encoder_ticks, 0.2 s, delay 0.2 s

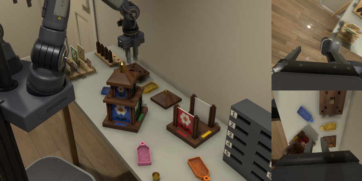R joints -30 27 -63 111 8 46 -105, 384 -355 201, 0 -1 -100, 95 -31 0, 26. L joints 6 8 -10 93 -19 74 -12, 400 383 334, 0 0 -100, 0 -100 0, 110. Torso joints 580. Base. Camera -635 -1119 885, 67 49 -56, 57 -82 -4
1703,2358,1334,3311,2143,2572,857,26,2117,2137,1930,3110,1836,2890,1913,110,580,0,0,2048

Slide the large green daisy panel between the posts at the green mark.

1523,2455,1368,3329,2218,2564,1042,26,2117,2137,1930,3110,1837,2890,1913,110,580,0,0,2048
